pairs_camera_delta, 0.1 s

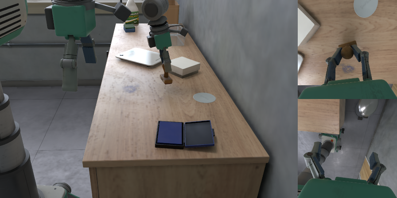R -127 -45 533, -1 88 47, -8 47 -88, 116. L 65 -117 1019, 20 85 49, 18 46 -87, 26. Base. Camera 468, 1 -88 -47

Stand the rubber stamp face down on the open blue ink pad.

R: position x=+0 y=+0 z=+0 | L: position x=-1 y=+4 z=-47 rotation rx=+0.0 ry=+2.6 rz=+1.5 grip=-10 | base forward=+0 left=+0 turn_left=+0.0
